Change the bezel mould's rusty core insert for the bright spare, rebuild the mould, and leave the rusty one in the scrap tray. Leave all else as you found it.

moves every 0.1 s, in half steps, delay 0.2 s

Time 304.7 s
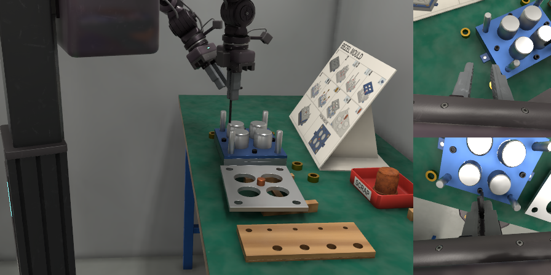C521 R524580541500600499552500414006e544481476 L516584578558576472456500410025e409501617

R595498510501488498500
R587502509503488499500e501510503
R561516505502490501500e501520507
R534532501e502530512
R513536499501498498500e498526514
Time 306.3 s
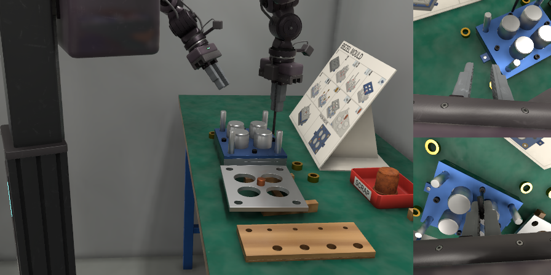C521 R550591543500600500562500421006e545488477 L516584578558576472456500410025e408502617

R499508497
R499508497
R499506497
hold
hold
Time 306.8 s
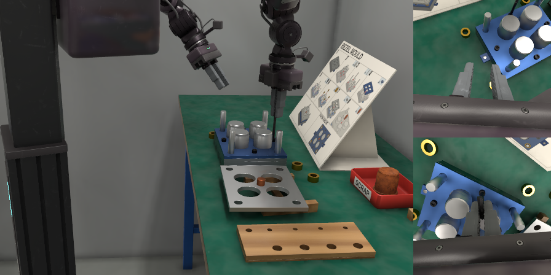C521 R550594543500600500562500421006e545489477 L516584578558576472456500410025e408502617

R500502496500526500500
R500502496500552500500
R500502496500560500500
R500502496500558500500
R500500496500538500500
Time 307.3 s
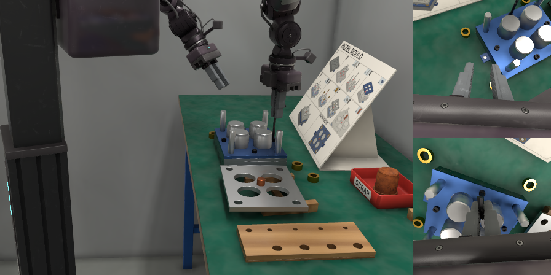C521 R550594543500600500541500409006e545492476 L516584578558576472456500410025e408502617

R499500497502516501500
hold
hold
R499500497500488500500
R499498497500474500500
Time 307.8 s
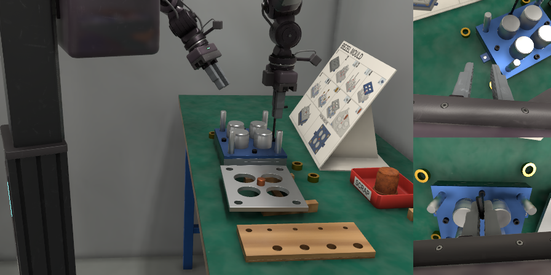C521 R550594543500600500521500402006e546494476 L516584578558576472456500410025e408502617

R499488497502480501500
R499470497
R499444497
R497424497
R495424496504494506500
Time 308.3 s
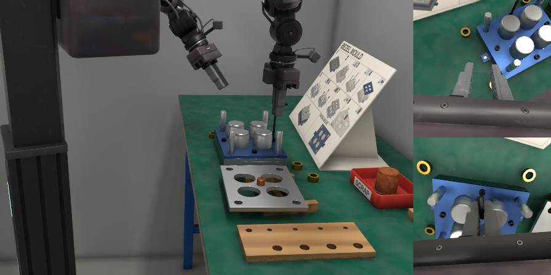C521 R550590543500600500533500406006e546489474 L516584578558576472456500410025e408502617

R491440494512484513500e509470467 L500498496
R490472494523474522500e521494442 L503498486
R487502490533464530500e527520427 L510498470
R483516489538460535500 L520498444
R483514489538458535500 L529496423e564508513
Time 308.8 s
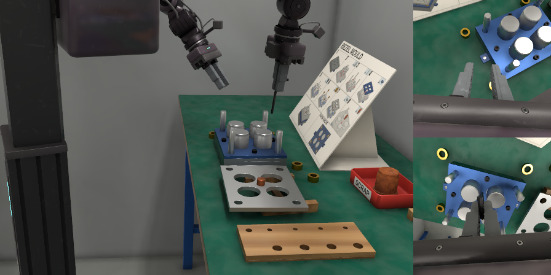C521 R548576543487598512546517413006e550485461 L517584577558576472456500410025e410502617

R481514488538458535500 L532494409
R479514487538460535500 L534492406
R479512487536460534500 L534494406
R484508487535462531500 L530496415
R487506488525472523500 L521496437
